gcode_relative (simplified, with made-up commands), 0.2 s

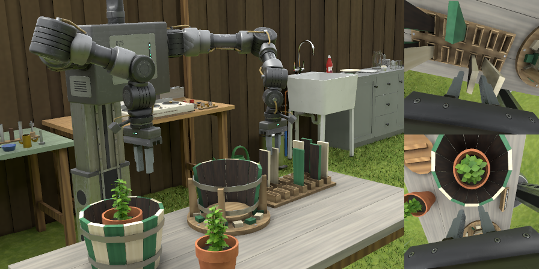R 460 -281 277, 1 1 -100, -100 0 -1, 30. L 446 412 171, 0 0 -100, -17 -99 0, 34. Base. Camera 1523 -1237 684, -64 73 -22, 76 65 -4

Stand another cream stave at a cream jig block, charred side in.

T2 G91 G1 X0.0 Y0.0 Z0.0 A0.0 B0.0 C0.0 S1.2
